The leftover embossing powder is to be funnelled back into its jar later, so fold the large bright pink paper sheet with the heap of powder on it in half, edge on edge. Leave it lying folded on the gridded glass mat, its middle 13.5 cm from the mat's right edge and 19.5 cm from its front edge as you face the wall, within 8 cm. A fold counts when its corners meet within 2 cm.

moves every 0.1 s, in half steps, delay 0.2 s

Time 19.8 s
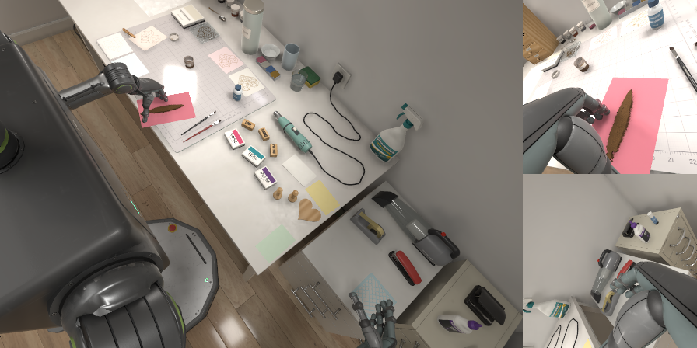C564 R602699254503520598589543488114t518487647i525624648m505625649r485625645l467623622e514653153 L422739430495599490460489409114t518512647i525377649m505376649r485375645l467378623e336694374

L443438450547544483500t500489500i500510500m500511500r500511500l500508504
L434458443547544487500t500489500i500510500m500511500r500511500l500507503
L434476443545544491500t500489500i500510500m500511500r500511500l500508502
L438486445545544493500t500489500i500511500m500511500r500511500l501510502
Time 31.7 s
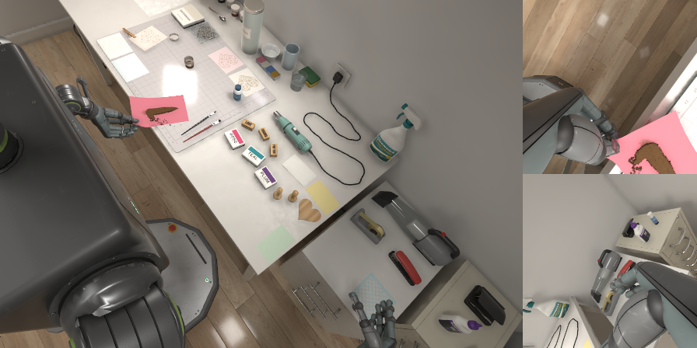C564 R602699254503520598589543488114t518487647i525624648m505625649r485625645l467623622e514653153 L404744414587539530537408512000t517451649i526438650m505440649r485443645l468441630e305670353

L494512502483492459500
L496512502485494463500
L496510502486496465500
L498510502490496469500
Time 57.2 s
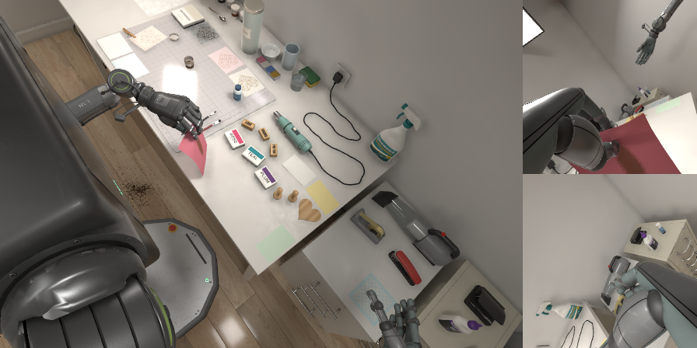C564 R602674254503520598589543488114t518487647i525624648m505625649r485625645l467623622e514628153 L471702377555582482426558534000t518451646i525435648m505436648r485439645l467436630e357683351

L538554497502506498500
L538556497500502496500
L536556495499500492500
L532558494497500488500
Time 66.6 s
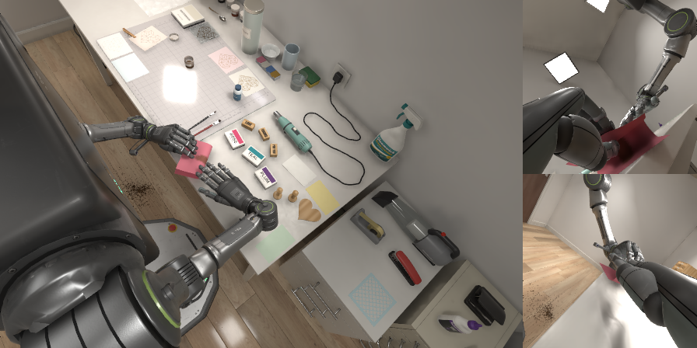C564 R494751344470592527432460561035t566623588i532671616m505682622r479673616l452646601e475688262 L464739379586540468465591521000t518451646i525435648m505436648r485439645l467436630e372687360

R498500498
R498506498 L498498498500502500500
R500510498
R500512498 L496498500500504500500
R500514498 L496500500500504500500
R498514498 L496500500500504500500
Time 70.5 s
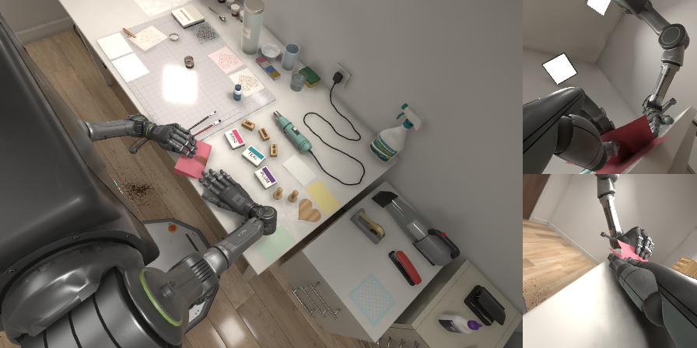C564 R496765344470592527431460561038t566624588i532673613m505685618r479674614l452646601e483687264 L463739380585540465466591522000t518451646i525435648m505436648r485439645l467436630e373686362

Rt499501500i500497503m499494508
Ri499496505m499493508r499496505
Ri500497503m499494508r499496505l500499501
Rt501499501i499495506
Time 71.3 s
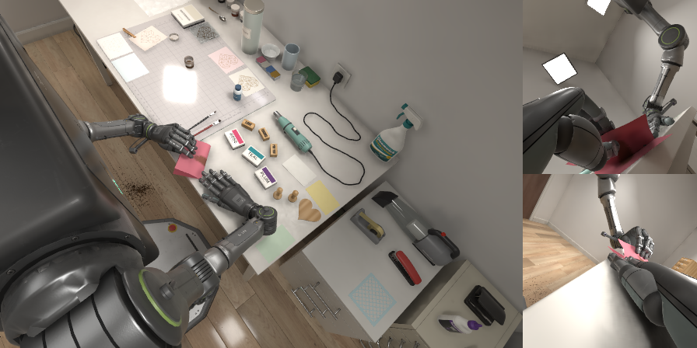C564 R496766344470592527431460560038t567624588i532673613m505686618r479674614l452646601e484687265 L463739380585540465466591522000t518451646i525435648m505436648r485439645l467436630e373686362

Rt501499501m500490511r499494507 L495498492500492500500
Rm500490511r499494507 L495498492500492500500
R502498494t502499500i499493508m500489511r499493507 L494500494500492500500
R502474494492500493500t501499500m500489511
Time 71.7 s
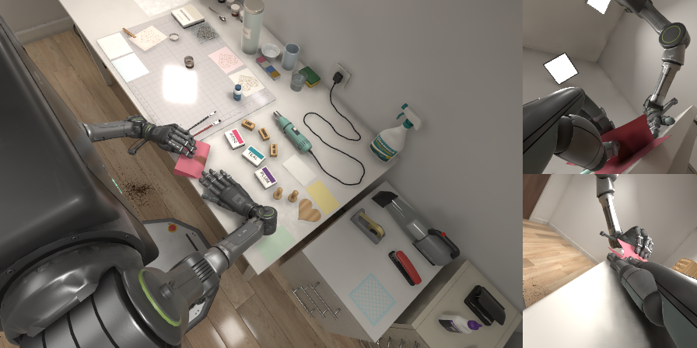C564 R495765344470591527431459560037t567623589i532672614m505684619r479673615l453646602e484687265 L462739379586540468465591521000t518451646i525435648m505436648r485439645l467436630e371686359

R502452494t499500500r499494507
R504436494t498501500m500491509r500496505
R506438494i500502498m500494505r501502498 L503498492
R510454497i501504495m500505495r501505495 L509498485
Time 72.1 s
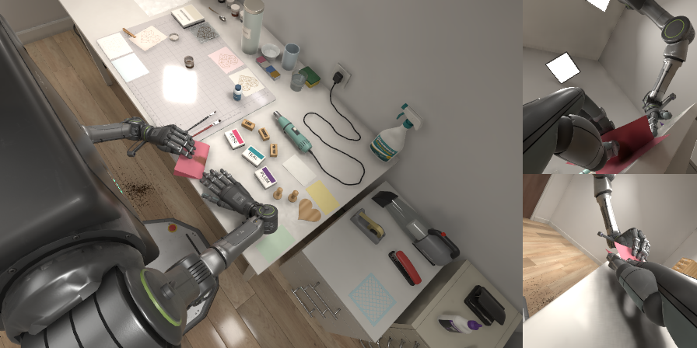C564 R496759343472593525431462561029t567623589i531665621m505674630r478667622l452646602e479688263 L462739379586540469465591520000t518451646i525435648m505436648r485439645l467436630e370687358

R518476495i501505495m500508492r501505494 L518498473
R526488498t501500500 L527498464
R536496497m500505496 L533498456
R538498497t501500500m500503497 L538498451
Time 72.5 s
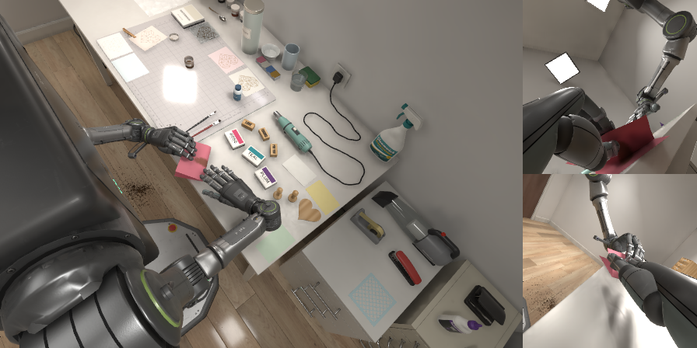C564 R499754343473593524430463562034t567623589i532671616m505680624r479672617l452646602e479688263 L464739376586540469465591520000t518451646i525435648m505436648r485439645l467436630e371687355

R540498497 L538498449
R538498497 L536498448
R534498496 L531498454
R526498498t498501500 L527498464
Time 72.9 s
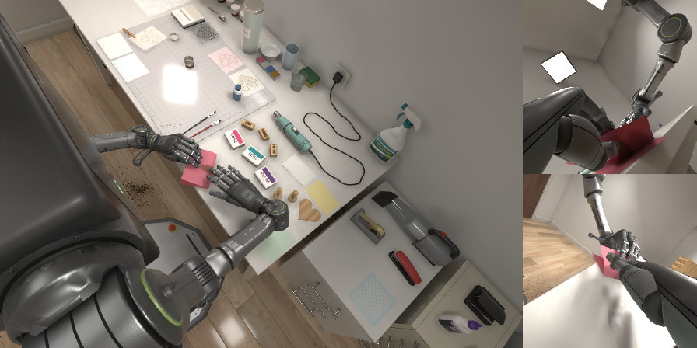C564 R505753343473593524430463562036t568623589i532671616m505682621r479672616l452646602e486687262 L471739368586540469465591520000t518451646i525435648m505436648r485439645l467436630e374688349

R518498497 L518498475
hold
R502500498t501500500
hold
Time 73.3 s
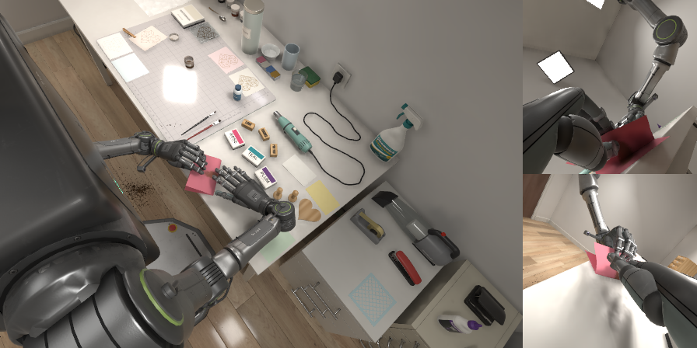C564 R509753343472593524430463562036t567623589i532671616m505682621r479672616l452646602e489687262 L474739363586540469465591520000t518451646i525435648m505436648r485439645l467436630e376688345

hold
Rt499501500
Rt498501500
hold
R498498500t501500500
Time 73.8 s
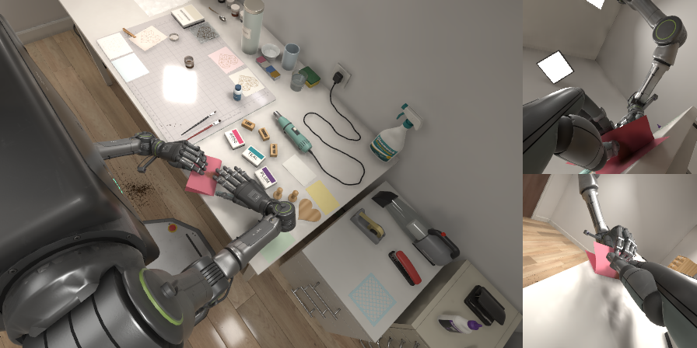C564 R509754343473593524430463562036t567623589i532671616m505682621r479672616l452646602e489687262 L475739363586540469465591520000t518451646i525435648m505436648r485439645l467436630e376688345

Rt499500500
hold
Rt496501500
Rt498501500
hold
Rt502500500
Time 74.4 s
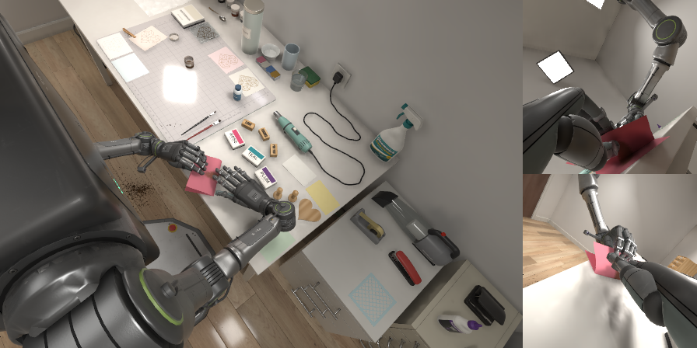C564 R509754343473593524430463562035t566624589i532671616m505682621r479672616l452646602e489687263 L475739363586540469465591520000t518451646i525435648m505436648r485439645l467436630e376688345

R498508498t503499500
R498520498t501500500
R500532498502500502500t498501500
R500536498t498501500
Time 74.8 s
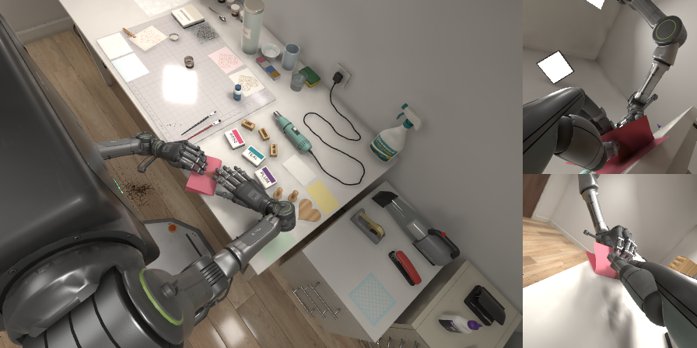C564 R509754343473593524430463562036t568623589i532671616m505682621r479672616l452646602e490687263 L475739363586540469465591520000t518451646i525435648m505436648r485439645l467436630e376688345

R502536498t499500500
R504532496t499500500
R506526496t502499500
R506524496t501500500
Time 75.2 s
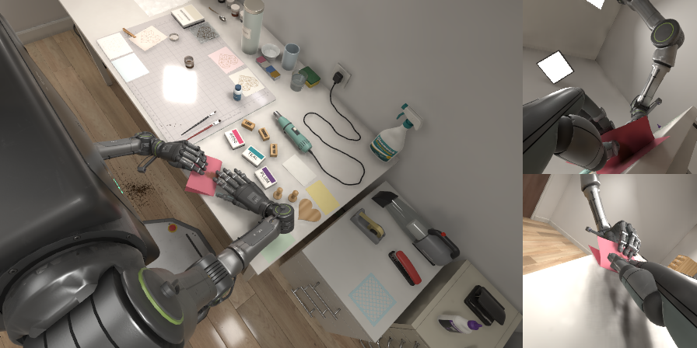C564 R509760343471593525431462561035t566624589i532671616m505683621r479672616l452646602e493686264 L475739363586540469465591520000t518451646i525435648m505436648r485439645l467436630e376688345

R504522496498500498500m500500501
R502522496496500496500m500499502
R502516496t500500499m500497504
Rt501500500m499496505
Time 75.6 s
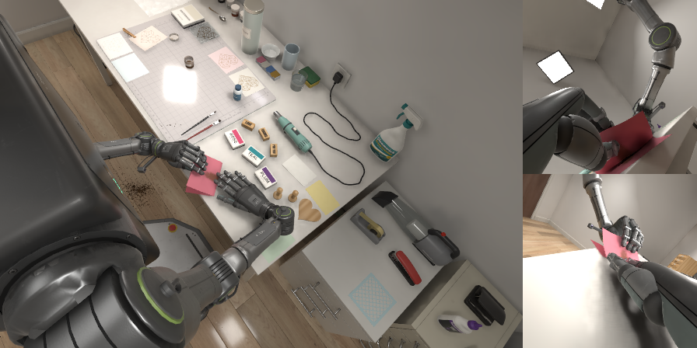C564 R510764343471592525431462561038t567623589i532672614m506686617r479672616l452646602e496686265 L475739363586540469465591520000t518451646i525435648m505436648r485439645l467436630e377688345

R500498496t499500500i499497503m499494506
R500478498498502498500i499496504m499493507r500498503
R500460500i499495505m499493508
R502446506498504498500m499494507
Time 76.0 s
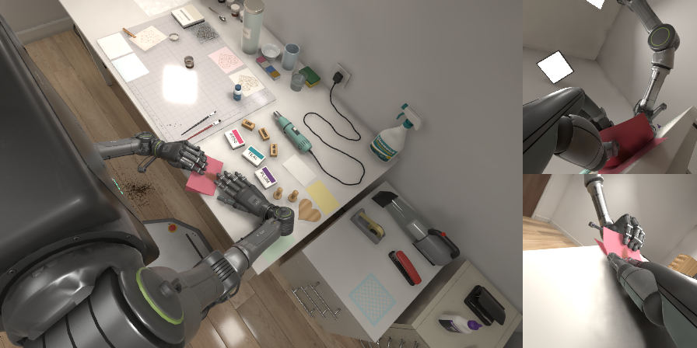C564 R510764343472593525430462561038t567623588i532673613m506685618r479673614l452646602e496686265 L475739363586540469465591520000t518451646i525435648m505436648r485439645l467436630e377688345

R497448518498508500500i500500501m499499502
R494460530500514500500i500502499m500502498r500500499
R489480539500518500500m500504496
R485500541502520500500i500500499
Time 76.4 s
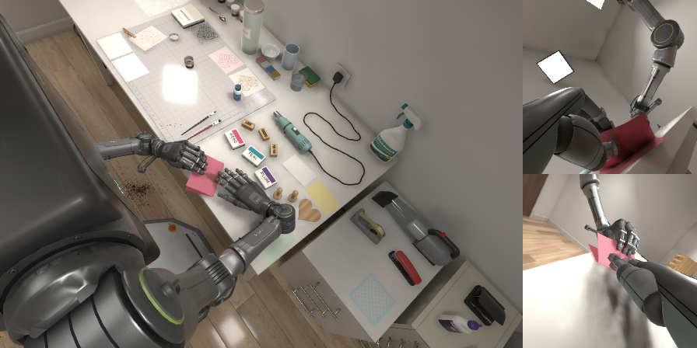C564 R510757344473593525432463563033t566624588i532670617m505679625r479672617l452646602e491687264 L475739363586540469465591520000t518451646i525435648m505436648r485439645l467436630e376688345

R486516531502516500500
R491526517i500500499
R498530506500506500500
R504530500500502500500
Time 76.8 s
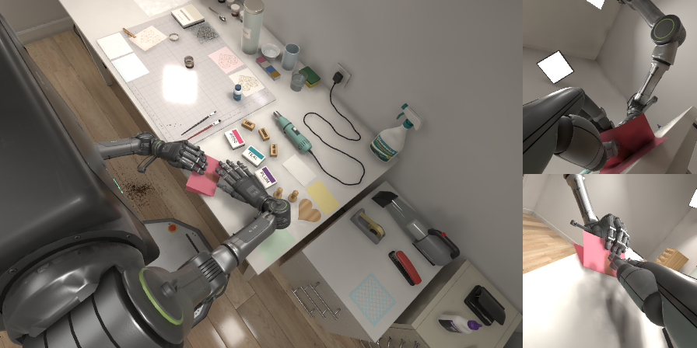C564 R508757351475593528439462570035t565624588i532670616m505683621r479672616l452646602e487687265 L474739363586540469465591520000t518451646i525435648m505436648r485439645l467436630e376688345

R506530496
R504526496
R502524496498500498500
R502520496496500496500
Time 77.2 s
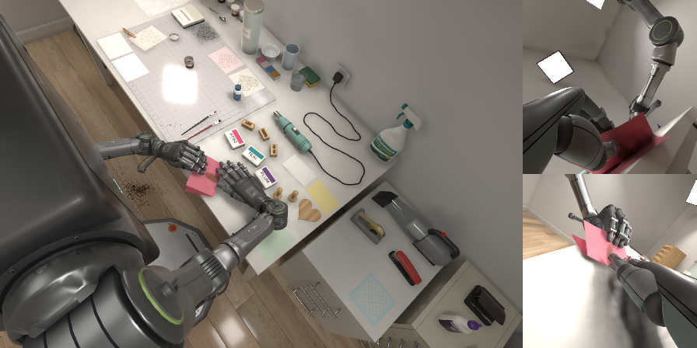C564 R509762351475593529440462571035t566624588i532671615m505683621r479672616l452646602e491686267 L475739363586540469465591520000t518451646i525435648m505436648r485439645l467436630e376688345

R502516496m500497503
R502512496i500498503r500499502
Rm499495505
Ri499496505m499494507r499498503
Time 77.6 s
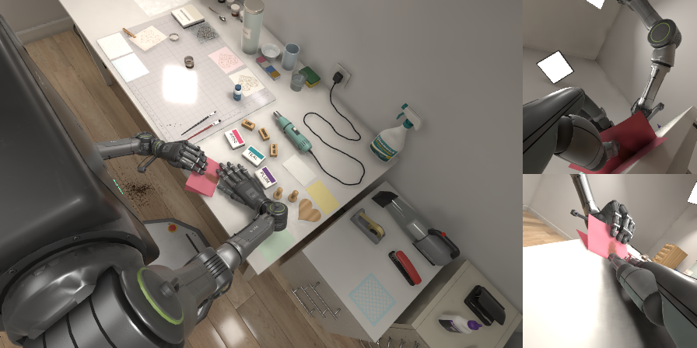C564 R509765351476593529439462570038t566624588i532673612m506686617r479674614l452646602e492686267 L475739363586540469465591520000t518451646i524435648m505436648r485439645l467436630e377688345

Ri499495506m499493508
Ri498495507m499493508r499497504
R500504496i498494507m499492509
R500486496494502498500i498494507m499492509
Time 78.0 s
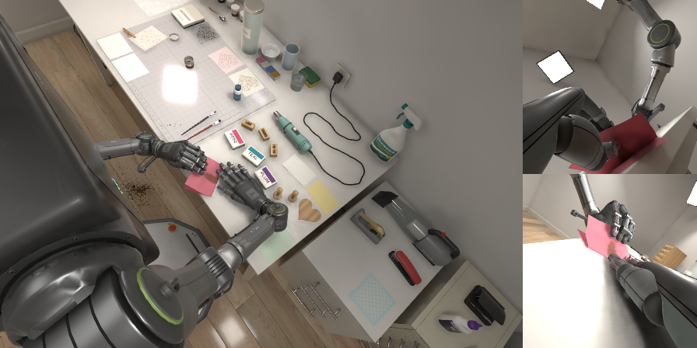C564 R509765351475592530439461570038t566624588i533673612m506685618r479674614l452646602e492686267 L475739363586540469465591520000t518451646i524435648m505436648r485439645l467436630e377688345

R501466492496502498500i498495506m499492509r500497503
R507448482494502498500i498495505m499493508r500497503
R514434469494502496500r500501499 L498494498
R524426450494502496500i501502498m500502498r500502498 L498484498502500502500
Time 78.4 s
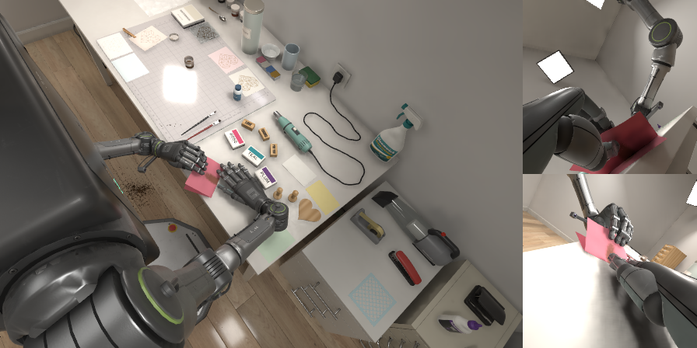C564 R510761350476593529440462570032t566624588i531668619m505678626r479670619l452646602e490686265 L475739363586540469465591520000t518451646i525435648m505436648r485439645l467436630e377688345

R531424430492502495500i501504496m500505495 L498468500504500506500
R536426416492504495500m501505494 L498450500505498510500
R539430411492504493500r500500499 L498438502505496514500
R539432407490506493500 L498430506507494517500
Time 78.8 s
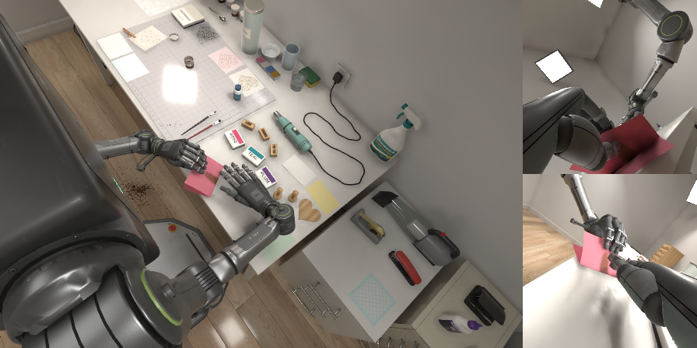C564 R515749341479594526440467573034t566624588i531670616m505681623r479672617l452646602e486688257 L474735363585543470462590521000t518451646i525435648m505436648r485439645l467436630e373688343

R537434406490506493500 L495430512505492516500
R537434404488508493500 L492432522505490516500
R535436404488508493500 L492436527505488516500
R535436404488508493500 L492438533505486516500
